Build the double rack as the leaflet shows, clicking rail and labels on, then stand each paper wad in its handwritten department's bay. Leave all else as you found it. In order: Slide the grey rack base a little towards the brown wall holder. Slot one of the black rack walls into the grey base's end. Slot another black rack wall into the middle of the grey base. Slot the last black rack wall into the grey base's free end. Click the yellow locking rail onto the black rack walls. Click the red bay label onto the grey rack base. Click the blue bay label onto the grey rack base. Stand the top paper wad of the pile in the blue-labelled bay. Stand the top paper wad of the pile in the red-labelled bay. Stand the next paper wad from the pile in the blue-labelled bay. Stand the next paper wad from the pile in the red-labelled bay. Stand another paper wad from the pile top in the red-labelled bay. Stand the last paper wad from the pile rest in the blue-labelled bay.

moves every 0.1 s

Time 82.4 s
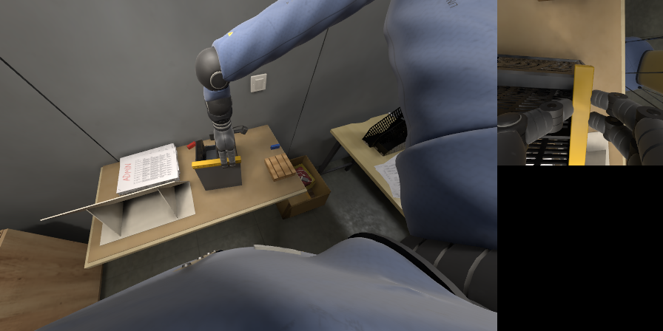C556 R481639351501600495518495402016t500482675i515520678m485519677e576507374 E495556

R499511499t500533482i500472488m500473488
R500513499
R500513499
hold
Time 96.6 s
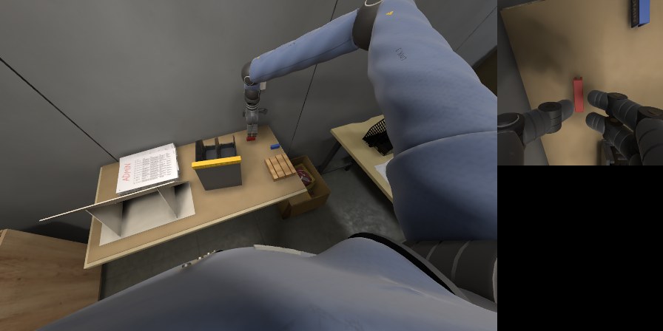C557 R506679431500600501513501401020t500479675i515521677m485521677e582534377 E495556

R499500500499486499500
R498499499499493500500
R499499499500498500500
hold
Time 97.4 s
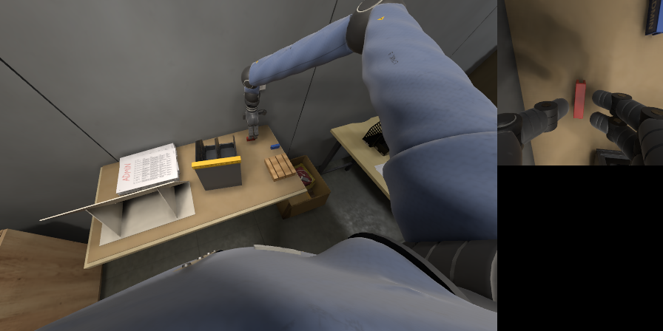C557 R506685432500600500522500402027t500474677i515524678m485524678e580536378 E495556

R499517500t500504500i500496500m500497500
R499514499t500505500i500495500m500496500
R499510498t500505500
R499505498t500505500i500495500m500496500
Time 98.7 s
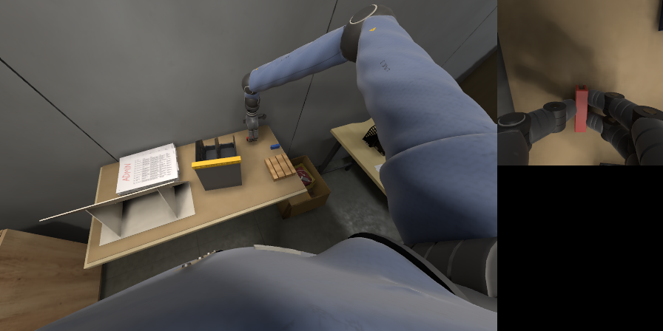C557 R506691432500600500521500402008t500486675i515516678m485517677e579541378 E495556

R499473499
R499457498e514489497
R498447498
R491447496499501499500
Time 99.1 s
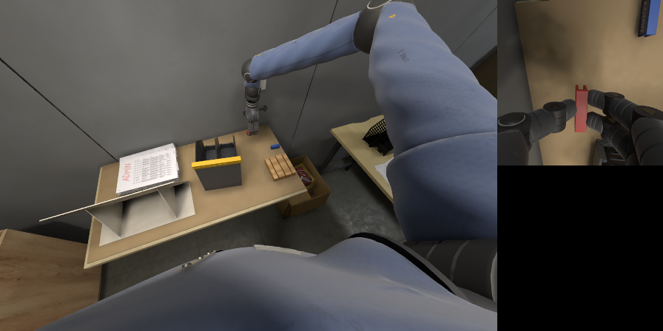C557 R506674431500600501521501402008t500486675i515516678m485516677e585533377 E495556

R478455492498501499500
R461468487
R448480483499501499500
R442490480499501499500e456501505
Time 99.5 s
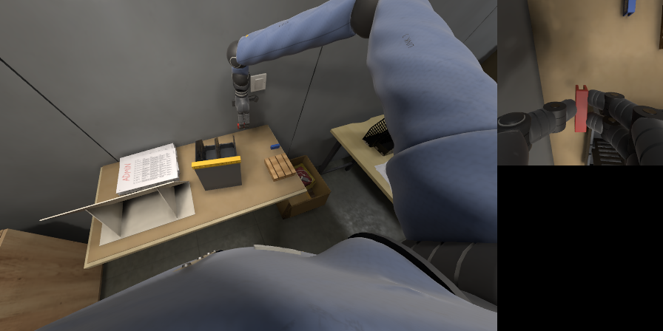C557 R491660427500600499520499402008t500486675i515516678m485516677e575526378 E495556

R444497481499501499500e456504504
R454508484499501500500e461513504
R469521488499501500500e472519503
R482529492
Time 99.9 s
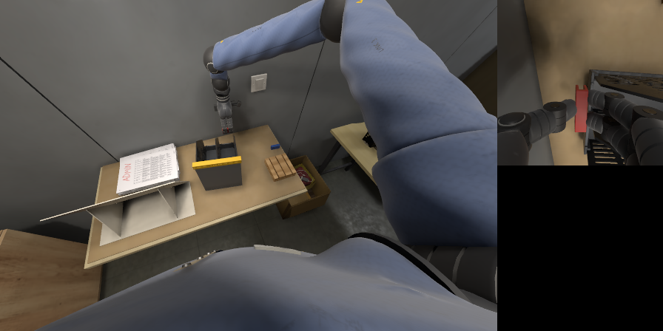C557 R472664420501600497518497402008t500486675i515516678m485516677e559530379 E495556

R491531496
R496525498500501500500
R498516498
R498506498
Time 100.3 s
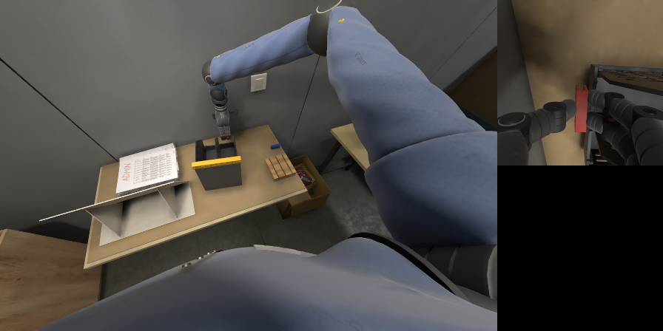C557 R469675419502600497517496402008t500486675i515516678m485516677e555538379 E495556

R499500498
hold
hold
R500501491498501503500
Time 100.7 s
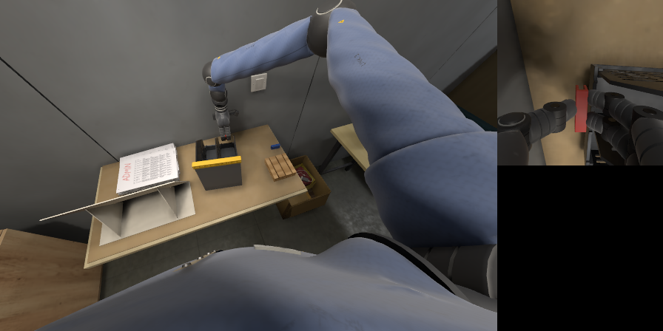C557 R469675419501600497517497402008t500486675i515516678m485516677e555538380 E495556

R501504484497502505500
R503504486498502504500
R502502491499501502500
R499503496499500501500
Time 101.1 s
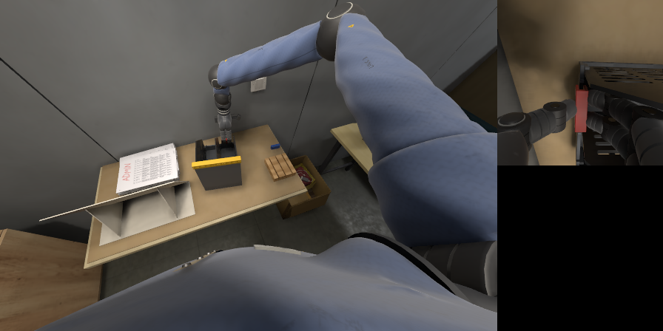C557 R470677414496600494515495401008t500486675i515516678m485516677e562541380 E495556

R498506498
R498505500
R499503501
R500504500
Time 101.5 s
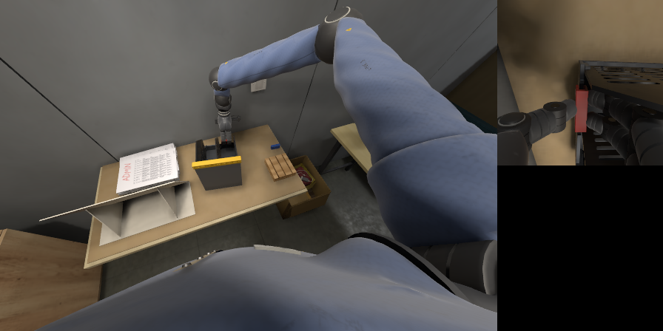C557 R470680414495600493515494401008t500486675i515516678m485517677e562543380 E495556

R500507499
R499509499
R499509498
R500505499t500530483i500472486
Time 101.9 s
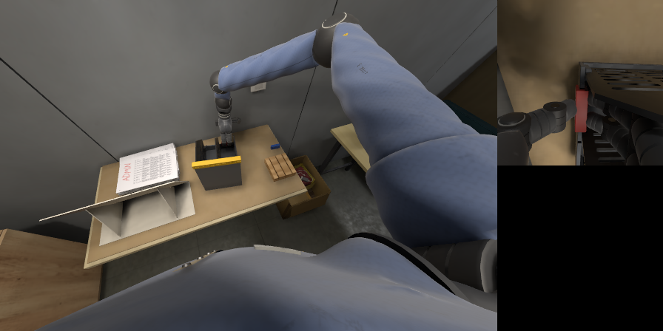C557 R470684414495600493515494401008t500486675i515516678m485516677e561546380 E495556

R502501499
R502499499501500499500
R502500499501500498500
R499501499501500495500
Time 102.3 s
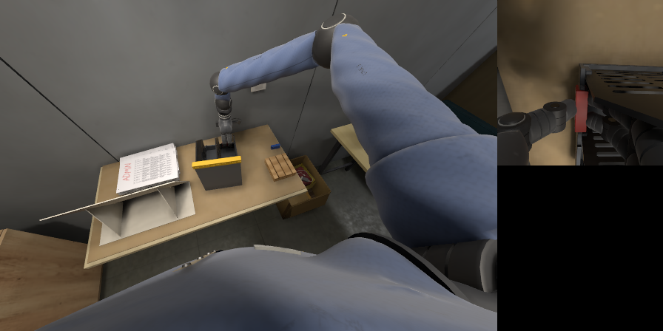C557 R470684414497600494515494401008t500486675i515516678m485516677e561546380 E495556

R497501498501500494500
hold
R499501499500500498500
hold
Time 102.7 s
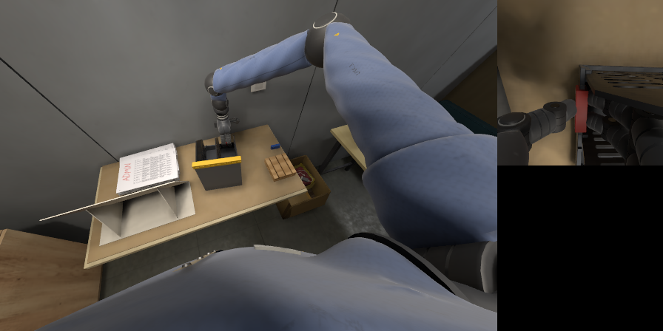C557 R470684414502600494515494401008t500486675i515516678m485516677e555545380 E495556

hold
R499504498
R499508498
R499512498
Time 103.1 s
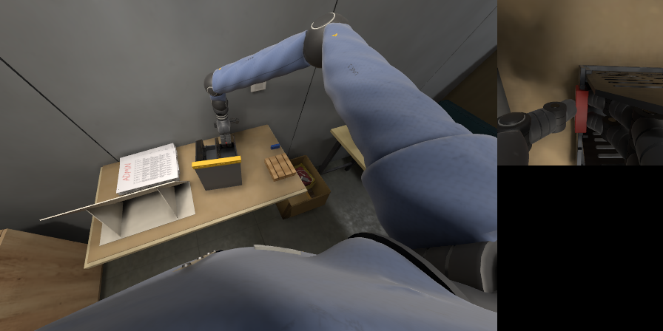C556 R470685415503600494515494401008t500486675i515516677m485516677e554546381 E495556

R499514498t500531482i500473488
R499514499
hold
hold
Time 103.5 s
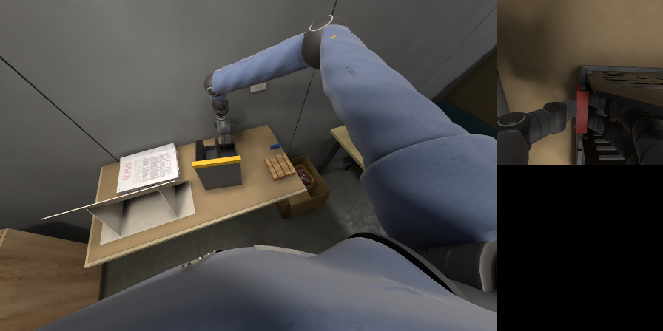C556 R469685416503600494515494401008t500486674i515516677m485517677e553547382 E495556

R499508498
R500503498e500499501
R499499498
R499495498
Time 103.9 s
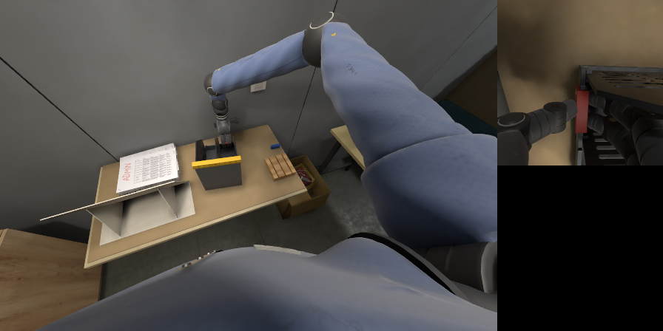C556 R470685415503600494515493401008t500486675i515516678m485517677e553545380 E495556

R499495498
hold
hold
R499497498t500517492i500486494m500486495
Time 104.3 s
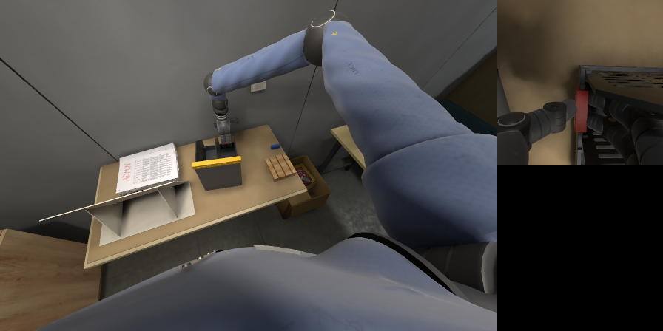C557 R470685414503600494515494401008t500486675i515516678m485517677e554545380 E495556

R499498499t500501500i500500501m500500501
Rt500499500i500502500m500502500
Rt500498500i500503500m500503500
Rt500497499i500503499m500503499
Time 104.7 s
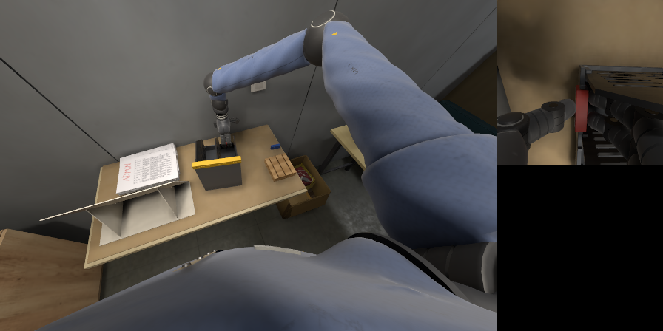C557 R470684414503600494515494401014t500483676i515519678m485520678e554545380 E495556

R499497498t500493500i500507500m500506500
R499486498t500492500i500506500
R499472500t500494501i500504500m500503501
R498457506t500497501
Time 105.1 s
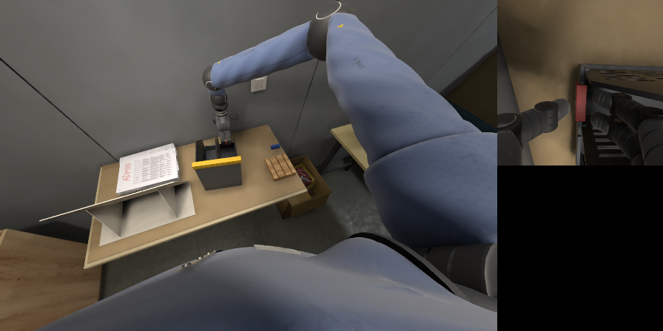C557 R470676414503600495515494401027t500476676i515525678m485525678e556541380 E495556

R498446510
R498441507500499500500e502464496
R501443503500498500500t500499500e506464495
R513457502501498500500e514474496
